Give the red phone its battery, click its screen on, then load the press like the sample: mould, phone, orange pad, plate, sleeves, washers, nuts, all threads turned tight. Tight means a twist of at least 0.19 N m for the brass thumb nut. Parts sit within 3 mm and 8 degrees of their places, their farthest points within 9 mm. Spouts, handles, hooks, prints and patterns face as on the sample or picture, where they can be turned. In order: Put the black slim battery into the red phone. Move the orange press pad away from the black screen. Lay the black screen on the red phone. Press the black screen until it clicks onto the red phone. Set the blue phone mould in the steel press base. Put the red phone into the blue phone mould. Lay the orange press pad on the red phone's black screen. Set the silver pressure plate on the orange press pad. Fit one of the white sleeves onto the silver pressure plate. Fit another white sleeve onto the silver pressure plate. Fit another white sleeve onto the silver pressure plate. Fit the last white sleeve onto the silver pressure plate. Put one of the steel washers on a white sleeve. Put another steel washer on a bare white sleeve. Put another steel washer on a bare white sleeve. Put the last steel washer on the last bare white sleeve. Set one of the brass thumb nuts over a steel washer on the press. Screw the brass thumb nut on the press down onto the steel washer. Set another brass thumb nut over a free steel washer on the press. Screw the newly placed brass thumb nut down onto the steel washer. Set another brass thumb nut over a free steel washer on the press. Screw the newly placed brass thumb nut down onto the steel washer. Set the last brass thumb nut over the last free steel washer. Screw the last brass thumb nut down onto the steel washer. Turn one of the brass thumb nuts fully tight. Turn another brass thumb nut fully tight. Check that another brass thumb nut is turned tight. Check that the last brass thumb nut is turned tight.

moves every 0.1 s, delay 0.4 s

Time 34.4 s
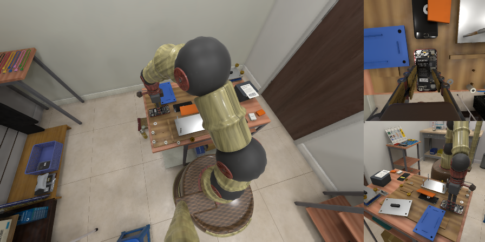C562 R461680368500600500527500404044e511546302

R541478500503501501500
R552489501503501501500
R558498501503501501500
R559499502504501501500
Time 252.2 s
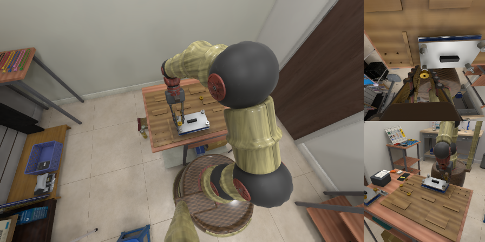C562 R496662335513587452596500527025e526542292

R502499497
R503499494501501501500
R505499490
R505499488502501502500
R504500490
R503500494
R502501497
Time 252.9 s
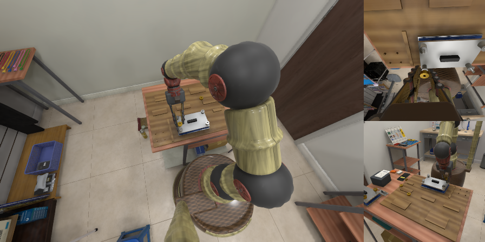C562 R496662334513587452596500526025e527542291

R501501499
R501501499
R501501499
R501501499
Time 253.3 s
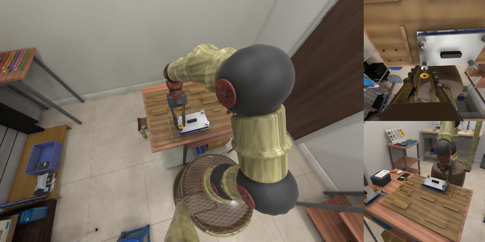C562 R497662331511588454597501525025e528540287

hold
hold
hold
R501499499
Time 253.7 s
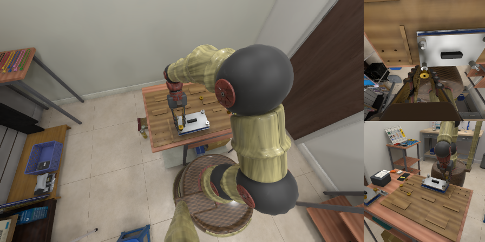C562 R497664330511588453597501525025e528541287

R501501499
R501502499
R501502500
hold
R501499499501500501500
